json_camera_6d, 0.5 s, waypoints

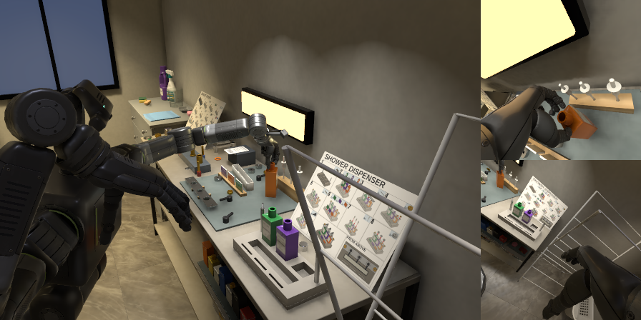R -151 106 563, 3 93 37, 90 -18 39, 96, tips 15 -12 123, 21 106 124, 4 106 125, -13 107 122, -28 104 102. L 130 15 1511, 2 93 38, -46 34 -82, 40, tips 15 -19 124, 24 -74 125, 6 -74 125, -10 -40 66, -21 -39 59. Base. Camera 736, -2 -93 -37
{"right": {"position": [-0.151, 0.106, 0.563], "rotation": [-0.433, -0.325, 0.841, 0.901, -0.182, 0.393], "gripper": 0.096, "thumb": [0.015, -0.012, 0.123], "index": [0.021, 0.106, 0.124], "middle": [0.004, 0.106, 0.125], "ring": [-0.013, 0.107, 0.122], "little": [-0.028, 0.104, 0.102]}, "left": {"position": [0.130, 0.015, 1.511], "rotation": [0.889, 0.157, -0.431, -0.458, 0.344, -0.820], "gripper": 0.040, "thumb": [0.015, -0.019, 0.124], "index": [0.024, -0.074, 0.125], "middle": [0.006, -0.074, 0.125], "ring": [-0.010, -0.040, 0.066], "little": [-0.021, -0.039, 0.059]}, "base": [0.000, 0.000, 0.000]}

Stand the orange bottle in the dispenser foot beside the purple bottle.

{"right": {"position": [-0.151, 0.106, 0.563], "rotation": [-0.433, -0.325, 0.841, 0.901, -0.182, 0.393], "gripper": 0.096, "thumb": [0.015, -0.012, 0.123], "index": [0.021, 0.106, 0.124], "middle": [0.004, 0.106, 0.125], "ring": [-0.013, 0.107, 0.122], "little": [-0.028, 0.104, 0.102]}, "left": {"position": [0.130, 0.016, 1.511], "rotation": [0.889, 0.157, -0.431, -0.458, 0.345, -0.819], "gripper": 0.020, "thumb": [0.015, -0.028, 0.124], "index": [0.024, -0.065, 0.125], "middle": [0.006, -0.067, 0.125], "ring": [-0.010, -0.040, 0.066], "little": [-0.021, -0.039, 0.059]}, "base": [0.000, 0.000, 0.000]}
